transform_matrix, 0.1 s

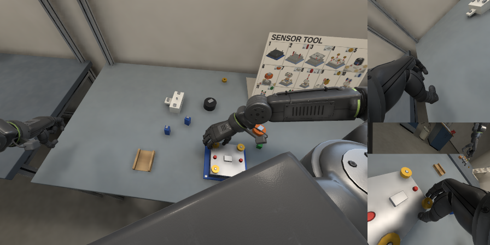R 289 -232 58, 0 -2 -100, 20 98 -2, 43, tips 12 10 105, 18 65 105, 3 67 105, -11 68 102, -23 69 92. L 491 256 132, 0 0 -100, -92 40 0, 20, tips 14 -17 90, 14 -62 92, 5 -36 62, -9 -34 55, -18 -32 50. Base. Head -23 57. Camera 116 -27 583, 50 -21 -84, -39 -92 0
right matrix: -0.979 0.204 0.003 0.289 0.203 0.979 -0.020 -0.232 -0.007 -0.019 -1.000 0.058; gripper: 0.043; thumb: 0.012 0.010 0.105; index: 0.018 0.065 0.105; middle: 0.003 0.067 0.105; ring: -0.011 0.068 0.102; little: -0.023 0.069 0.092
left matrix: -0.400 -0.916 0.001 0.491 -0.916 0.400 0.000 0.256 -0.001 -0.001 -1.000 0.132; gripper: 0.020; thumb: 0.014 -0.017 0.090; index: 0.014 -0.062 0.092; middle: 0.005 -0.036 0.062; ring: -0.009 -0.034 0.055; little: -0.018 -0.032 0.050
base: 0.000 0.000 0.000
head: -0.399 0.998

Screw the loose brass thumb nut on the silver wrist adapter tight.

right matrix: -0.935 -0.354 0.005 0.290 -0.354 0.935 -0.006 -0.231 -0.002 -0.007 -1.000 0.059; gripper: 0.038; thumb: 0.012 0.013 0.105; index: 0.018 0.063 0.105; middle: 0.003 0.063 0.105; ring: -0.011 0.064 0.102; little: -0.023 0.066 0.092
left matrix: -0.401 -0.916 0.002 0.491 -0.916 0.401 0.000 0.256 -0.001 -0.002 -1.000 0.132; thumb: 0.014 -0.016 0.091; index: 0.015 -0.062 0.091; little: -0.017 -0.032 0.049
